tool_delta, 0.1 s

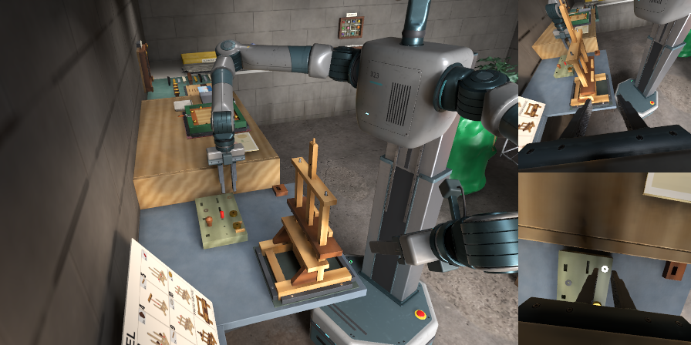R -131 686 1068, 0 100 0, 97 0 26, 30. L 258 491 538, -19 66 73, 97 0 26, 60. Base. Camera 759, -1 50 86, 100 3 0

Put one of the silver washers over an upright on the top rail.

R502499507500500500500 L500500500 B500500500
